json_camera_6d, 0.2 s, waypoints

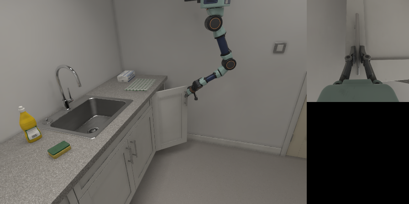R 333 -62 1783, -29 40 87, -87 28 -42, 11. Base. Camera 1531, -7 -89 -44
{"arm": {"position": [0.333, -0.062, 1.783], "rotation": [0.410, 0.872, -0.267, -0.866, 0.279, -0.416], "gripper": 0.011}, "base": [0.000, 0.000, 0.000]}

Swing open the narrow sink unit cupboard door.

{"arm": {"position": [0.339, -0.044, 1.751], "rotation": [0.377, 0.881, -0.286, -0.887, 0.255, -0.385], "gripper": 0.000}, "base": [0.000, 0.000, 0.000]}
